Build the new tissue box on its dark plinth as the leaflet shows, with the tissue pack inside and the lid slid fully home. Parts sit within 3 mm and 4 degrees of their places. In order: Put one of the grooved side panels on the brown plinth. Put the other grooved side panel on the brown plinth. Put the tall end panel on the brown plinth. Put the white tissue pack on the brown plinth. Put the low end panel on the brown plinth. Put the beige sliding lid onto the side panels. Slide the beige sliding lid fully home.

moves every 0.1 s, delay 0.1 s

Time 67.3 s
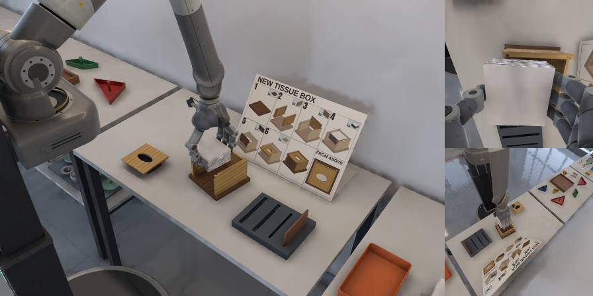C538 R495713510500600500577500564092t500440676i530555678m500555678r470555678e462551502

Rr500499500
hold
hold
R501507500500499500500
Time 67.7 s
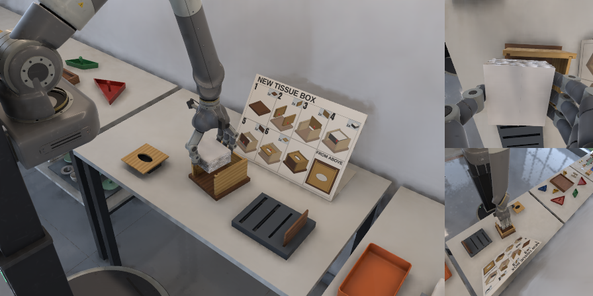C538 R495714509500600500577500564092t500440676i530555678m500555678r470555678e462552502

R501514499
R500521499
R500526500
R500529500
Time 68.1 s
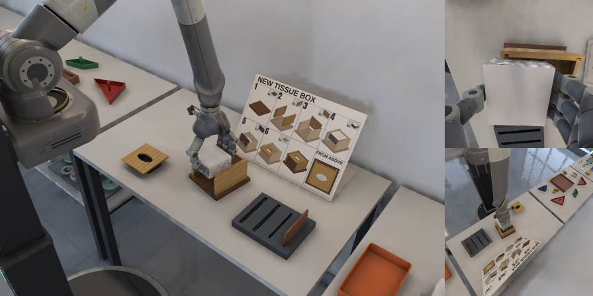C538 R496721509500600500576500565092t500440676i530555678m500555678r470555678e466556503

R500528500r500498500
R500525500
R500521500
R500516500
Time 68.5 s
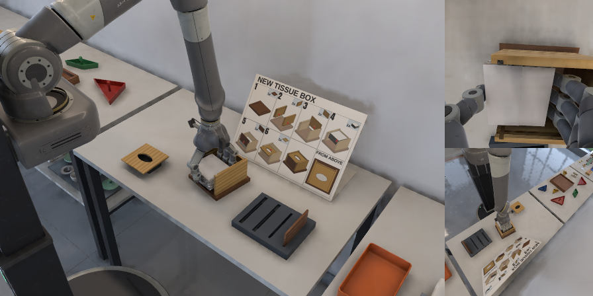C538 R496733509500600499576501565092t500440676i530555678m500555678r470555678e472567504

R500510500
R500504500
hold
hold
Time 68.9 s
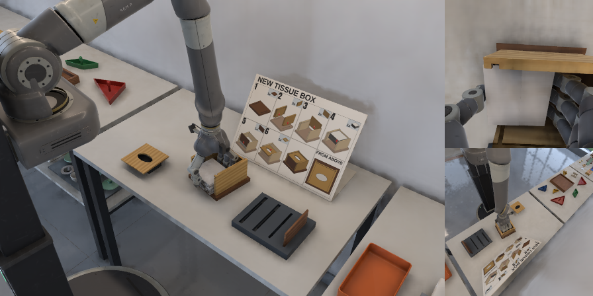C538 R496737509500600500576500565092t500440676i530555678m500555678r470555678e474572504

Rt500503500i500499500m500499500r500499500
Rt500501500
Rt500499500i500501500m500501500r500501500
Rt500498500i500502500m500502500r500502500
Rt500497500i500504500m500504500r500504500
Rt500495500i500505500m500505500r500505500
Rt500493500i500508500m500508500r500508500
Rt500496500i500506500
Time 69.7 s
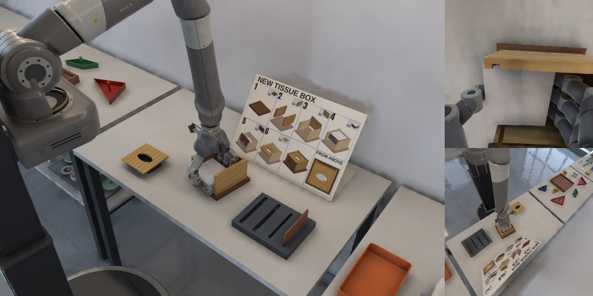C538 R496737509500600500576500565097t500437676i530558678m500557678r470557678e475571503

hold
hold
hold
hold
R500500500501500499500
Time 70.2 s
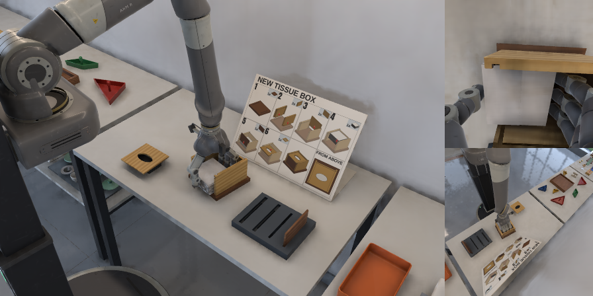C538 R496737509500600500576500565108t500433676i530564678m500564678r470564678e474571503

R499498499505500495500
R499494497509500490500
R500491497510500488500
R500490499512500486500e525500443
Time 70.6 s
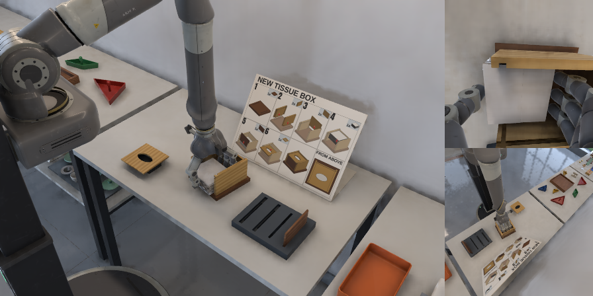C538 R496735509510599508576487564108t500433676i530564678m500564678r470564678e480569493

R500489501514500484500e522507447
R500488501516500483500e520514451
R502490503516500484500t500501500
R505491506514500485500
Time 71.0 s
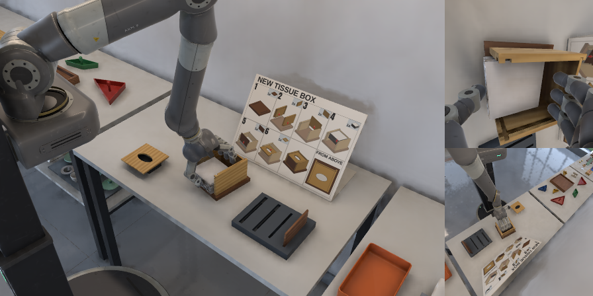C538 R496730509533590527569457558109t500433676i530564678m500565678r470564678e489571472

R507494507509500489500
R507498507
R504500505502500499500
hold
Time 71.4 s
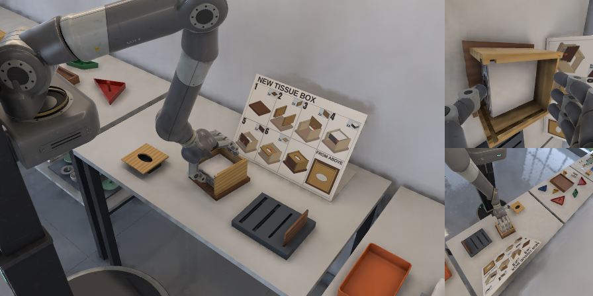C538 R500728513544582537563443553107t500434676i530564678m500565678r470564678e493578463

hold
hold
R497491497498500501500t500502500i500499500m500498500r500498500
R494481494496500504500t500510500i500490500m500490500r500489500
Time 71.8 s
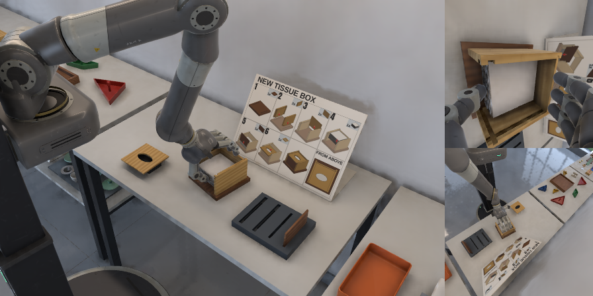C538 R500728512544582537563443553107t500434676i530564678m500564678r470564678e493579462

R495476495493500508500t500512500i500489500m500488500r500488500
R498474498490500512500i500488500m500488500r500488500e472448520
R499473500488500514500t500507500i500488500m500488500r500488500e466448526
R502475498488501514500i500488500m500488500r500488500
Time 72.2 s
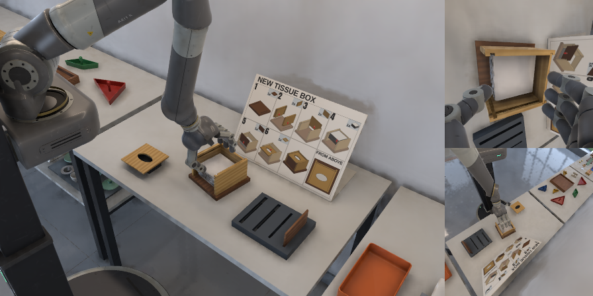C538 R498717510532591527570458558085t500444676i530553678m500553678r470552678e485561467

R505478494489503514500t500505500i500488500m500488500r500488500
R509480492490506513500t500509500i500488500m500488500r500488500
R518487486494512509500t500512500i500488500m500488500r500488500
R526495477497517504500t500512500i500488500m500488500r500488500
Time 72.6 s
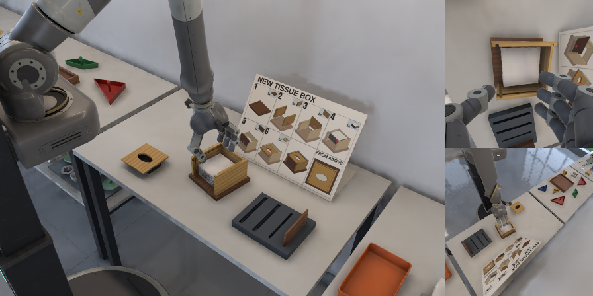C538 R500708507515598512579481558065t500450676i530539678m500539678r470538678e470546481

R535502465498522503500t500512500i500489500m500489500r500490500
R542504460498526502500t500512500i500494500m500495500r500495500
R544504458499528502500t500512500i500496500m500496500r500496500
R543503458499529502500t500502500r500498500
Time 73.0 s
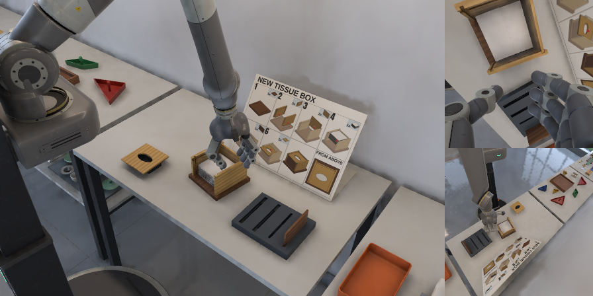C538 R516709491513599504596486526041t500463676i530528678m500528678r470528678e471547483

R543504457499529502500t500510497i500492498m500492498r500492498
R544504458499528502500t500504500i500499500m500499500r500499500
R544504458500528501500t500511498i500495499m500496499r500496499
R543504458500528501500t500500501i500503501m500503501r500503501
